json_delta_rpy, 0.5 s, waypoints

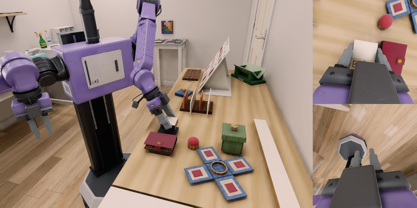R 330 -341 952, 0 0 -100, -17 -99 0, 26. L 481 78 868, 43 26 -86, 52 -86 0, 60. Base. Camera 961 -382 1303, -68 56 -47, 66 75 -5

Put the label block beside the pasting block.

{"right": {"position": {"x": -0.6, "y": 0.2, "z": 0.4}}, "left": {"position": {"x": -1.4, "y": -0.2, "z": -10.0}, "rotation": {"roll": 0.0, "pitch": -0.1, "yaw": -0.1}, "grip": 0.53}}
